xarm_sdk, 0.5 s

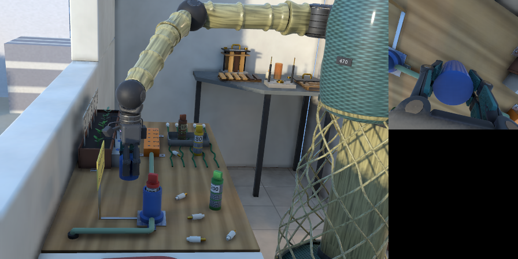R 921 -229 81, 1 1 -100, -37 -93 -1, 57. Camera 1538 829 633, -60 -73 -33, -78 62 6
arm.set_servo_cartesian([921.5, -229.4, 81.3, -179.5, -0.4, -21.5])
arm.set_gripper_position(434)

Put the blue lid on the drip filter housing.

arm.set_servo_cartesian([938.3, -137.4, 161.8, -179.7, -0.4, 0.4])
arm.set_gripper_position(344)
